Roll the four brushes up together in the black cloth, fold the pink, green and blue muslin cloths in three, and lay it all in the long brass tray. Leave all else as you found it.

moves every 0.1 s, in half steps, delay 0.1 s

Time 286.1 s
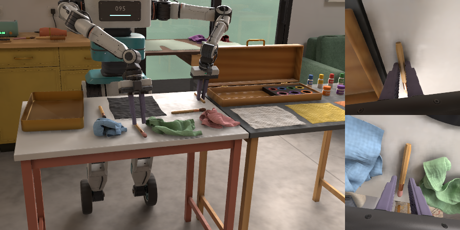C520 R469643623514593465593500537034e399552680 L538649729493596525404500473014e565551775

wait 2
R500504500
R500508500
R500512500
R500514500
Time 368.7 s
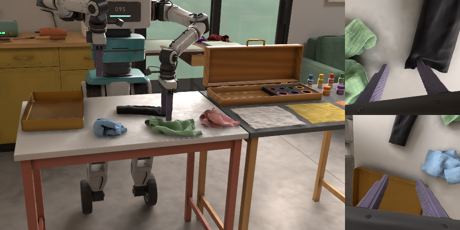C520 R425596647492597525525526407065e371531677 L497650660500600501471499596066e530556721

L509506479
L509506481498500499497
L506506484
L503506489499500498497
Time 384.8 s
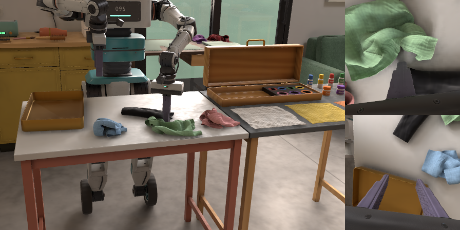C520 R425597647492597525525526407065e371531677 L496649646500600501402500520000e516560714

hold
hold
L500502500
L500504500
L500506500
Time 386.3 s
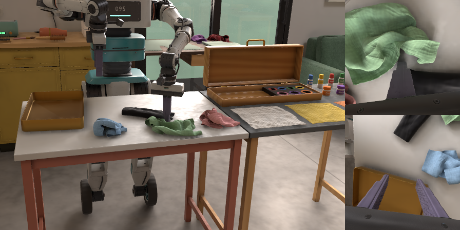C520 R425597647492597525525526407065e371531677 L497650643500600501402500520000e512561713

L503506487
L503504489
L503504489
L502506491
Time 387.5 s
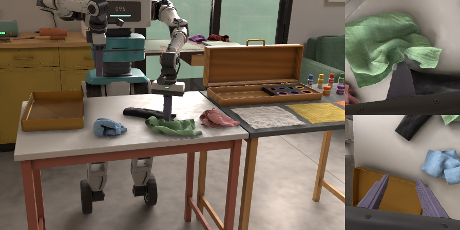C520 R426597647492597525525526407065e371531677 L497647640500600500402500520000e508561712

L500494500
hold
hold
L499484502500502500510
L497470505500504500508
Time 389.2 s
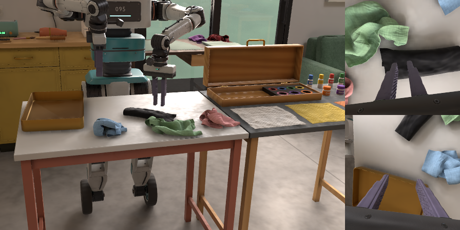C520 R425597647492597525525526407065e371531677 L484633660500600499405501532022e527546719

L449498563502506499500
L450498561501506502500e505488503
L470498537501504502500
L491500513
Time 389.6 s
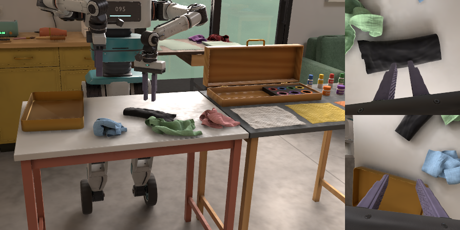C520 R425596647492597525525526407065e371531677 L475632671500600499407500536026e529544720

hold
hold
L502514501
L505528503500498500500
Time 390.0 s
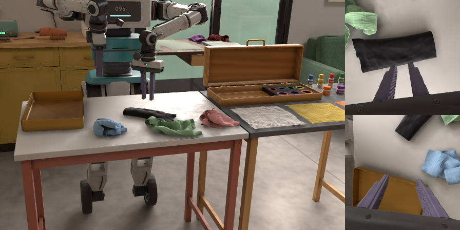C520 R425597647492597525525526407065e371531677 L475633672500600500407500536026e529545720

L507532502
L505528503500498500500
L503526503500498500500
L503522503500498500503
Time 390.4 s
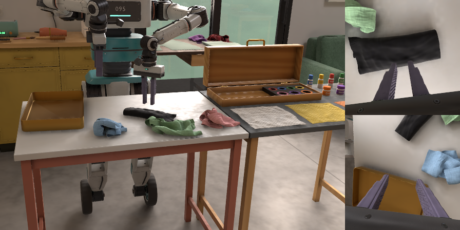C520 R425597647492597525525526407065e371531677 L476640673500600500406500535026e529548720

L502520501500498500500
L502518499500498500500
L500514500500498500500
L500510500
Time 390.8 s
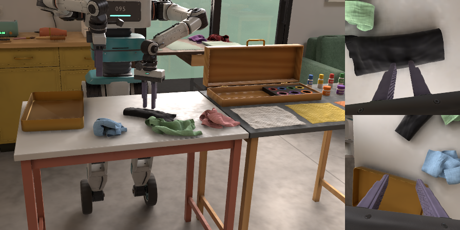C520 R425597647492597525525526407065e371531677 L476644673500600500406500533029e529551720

L500510500
L500508500
L500506500
L500504500500500500497
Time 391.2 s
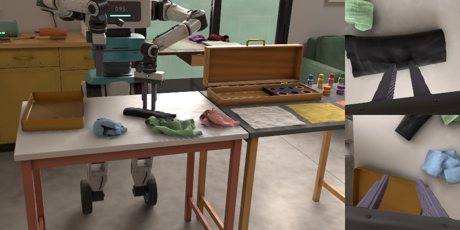C520 R425597647492597525525526407065e371531677 L476646673500600500406500533029e529552720

L500502500500500500509
hold
hold
hold
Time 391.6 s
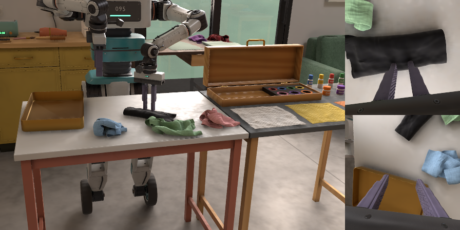C520 R425597647492597525525526407065e371531677 L476646673500600500406500533028e528552720

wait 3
L502502499
hold
L501504502
hold
L500506500
hold
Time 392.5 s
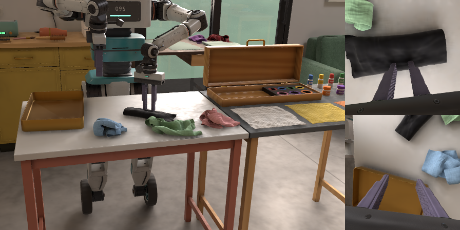C520 R425597647492597525525526407065e371531677 L476646673500600500406500533028e529552720

hold
hold
L501506502500500500493
hold
hold
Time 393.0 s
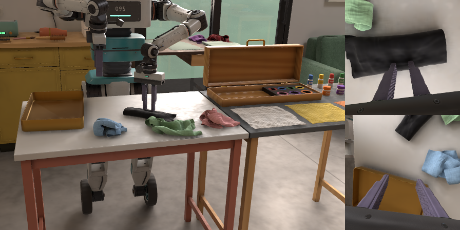C520 R425597647492597525525526407065e371531677 L476646673500600500406500533028e529552720

L500506500502500499504
L500506500502500499490
hold
hold
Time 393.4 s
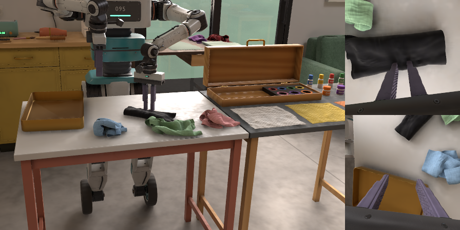C520 R425597647492597525525526407065e371531677 L476646673500600500406500533022e528552720

L501506502500500500494
hold
L501506502500500500497
hold
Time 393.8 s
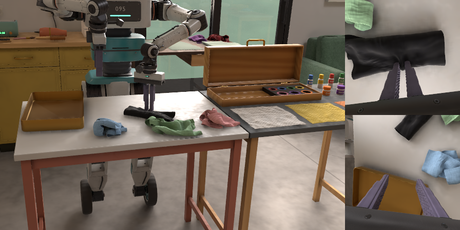C520 R425597647492597525525526407065e371531677 L476646673500600500406500533014e529552720

hold
hold
L500506500502500499497
hold
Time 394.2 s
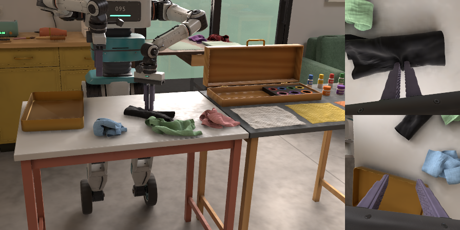C520 R425596647492597525525526407065e371531677 L476646673500600500406500533005e528552720

hold
hold
L501506502500500500495
hold
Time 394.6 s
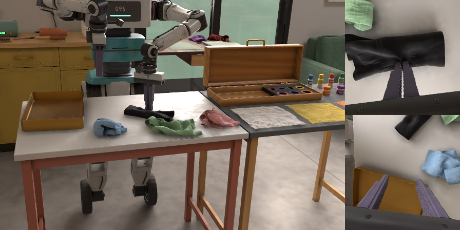C520 R425597647492597525525526407065e371531677 L476646673500600500406500533002e528552720

hold
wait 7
L500502500
L500494500
L499486496e500486500
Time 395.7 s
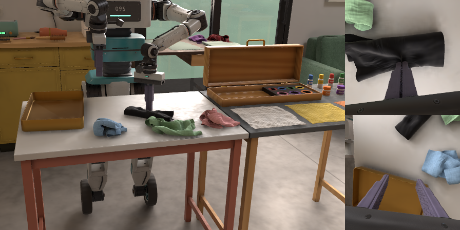C520 R425597647492597525525526407065e371531677 L476645673500600500406500533002e528552720

L498478494e495482495
L496476493
L495480491
L494482487
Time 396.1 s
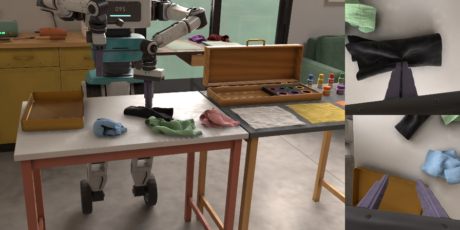C520 R425597647492597525525526407065e371531677 L476641671500600500406500533002e528548719

L494482485
L494482485
L494486485
L494490487
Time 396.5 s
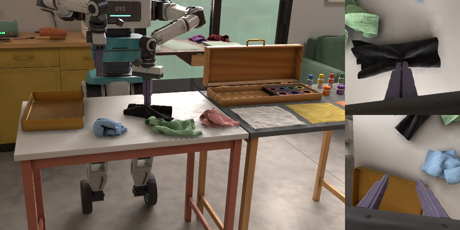C520 R425597647492597525525526407065e371531677 L474637667500600500406500533002e526547718

L495492491
L498494494
hold
hold
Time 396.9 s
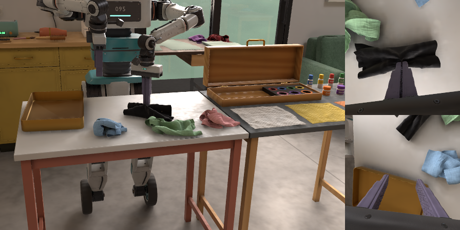C520 R426597647492597525525526407065e371531677 L474636667500600500406500533002e525547717

hold
hold
L498498492
L494496485
L492496484
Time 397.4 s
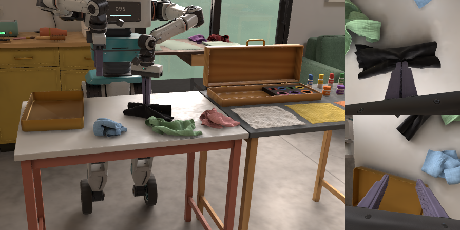C520 R426597647492597525525526407065e371531677 L473636665500600500406500533002e523547717

L493498483
L493498483
L493500483
L494502485
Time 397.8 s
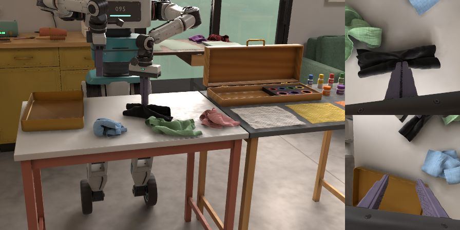C520 R425597647492597525525526407065e371531677 L472636661500600500406500533002e520548715

L494504485
L493506483
L493510483
L494510485
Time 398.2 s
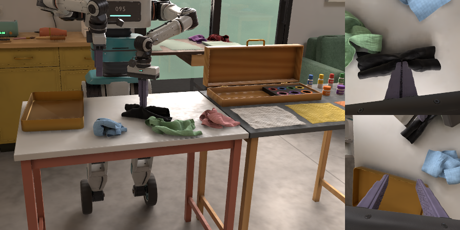C520 R425597647492597525525526407065e371531677 L470637658500600501406500533002e516550713

L494510487
L497508490
L498506494
hold
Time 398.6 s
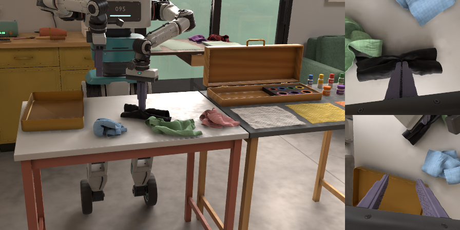C520 R425597647492597525525526407065e371531677 L470639656500600500406500533002e514551713

hold
hold
hold
hold
L499504496
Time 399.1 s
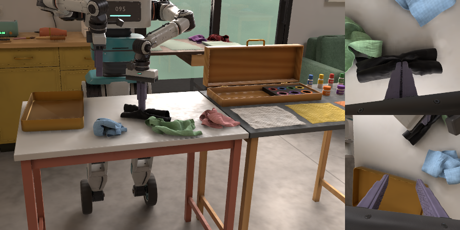C520 R425597647492597525525526407065e371531677 L470639655500600500406500533002e514551713

L498510494
L497510497
L499506496500500500510
L499504498500500500507
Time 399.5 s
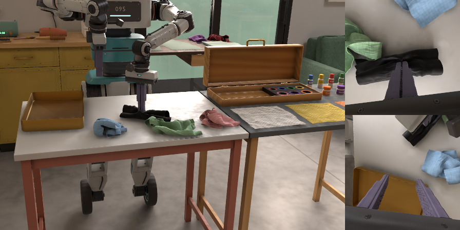C520 R425597647492597525525526407065e371531677 L469640655500600500406500533002e512553712

L500502500
hold
L502500499500500500504
hold
